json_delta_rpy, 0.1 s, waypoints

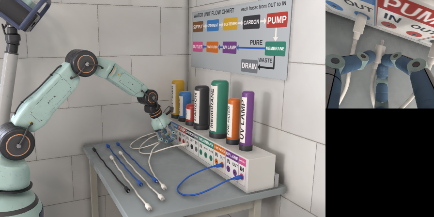R 641 138 58, 48 10 -87, -14 -97 -19, 6, tips 0 -15 144, 5 7 144, -5 8 142. Base. Camera 4 -1270 523, 39 90 -20, 92 -39 0

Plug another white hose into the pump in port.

{"arm": {"position": {"x": 6.4, "y": -0.5, "z": -1.0}, "rotation": {"roll": 0.0, "pitch": -0.1, "yaw": 0.0}, "grip": 0.12, "thumb": {"thumb_x": 0.0, "thumb_y": 22.4, "thumb_z": -13.2}, "index": {"index_x": -25.2, "index_y": -18.0, "index_z": -23.1}, "middle": {"middle_x": 21.1, "middle_y": -17.0, "middle_z": -19.1}}, "base": {"forward": 0.1, "left": 0.0, "turn_left": 0.0}}
